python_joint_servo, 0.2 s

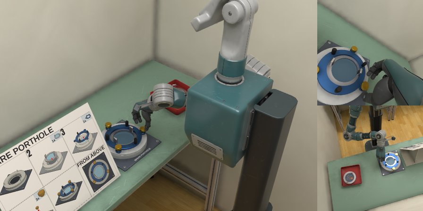R joints 17 31 -43 128 2 -101 62, 436 -96 87, 1 0 -100, 96 -27 1, 40, tips 15 19 124, 24 75 125, 6 74 125, -10 40 66, -21 39 59. Torso joints 791. Base. Camera -365 871 1112, 48 -64 -60, -78 -62 3
arm.servo_j([0.303, 0.535, -0.746, 2.240, 0.026, -1.755, 1.090])
arm.gripper.move(0.040)
arm.move_thumb(0.015, 0.019, 0.124)
arm.move_index(0.024, 0.075, 0.125)
arm.move_middle(0.006, 0.074, 0.125)
arm.move_ring(-0.010, 0.040, 0.066)
arm.move_little(-0.021, 0.039, 0.059)
torso.move(0.791)
base.move(0.000, 0.000, 0.000)

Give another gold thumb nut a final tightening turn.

arm.servo_j([0.350, 0.573, -0.729, 2.245, 0.147, -1.680, 0.960])
arm.move_index(0.023, 0.075, 0.125)
arm.move_ring(-0.010, 0.041, 0.065)
